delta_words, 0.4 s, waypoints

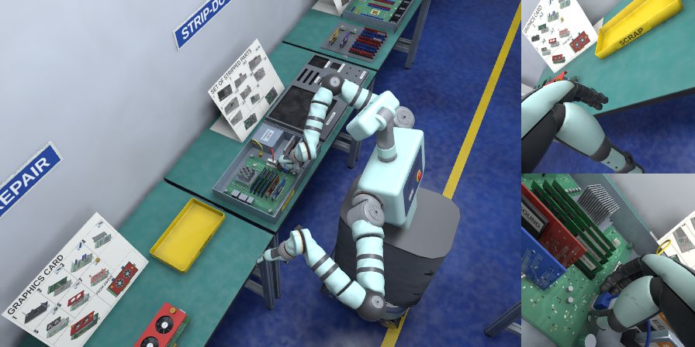R 17 1478 1103, 0 100 0, -87 0 50, 27, tips 13 20 105, 18 59 105, 3 59 105. L -40 1399 634, 0 100 0, 100 0 3, 81, tips 13 10 103, 18 -89 104, 3 -90 105. Base. Camera 1511, -5 80 59, 100 6 0

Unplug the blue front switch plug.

R right 0 tipaway 0 close 11t500506500i500494500m500494500 L right 0 B500500500
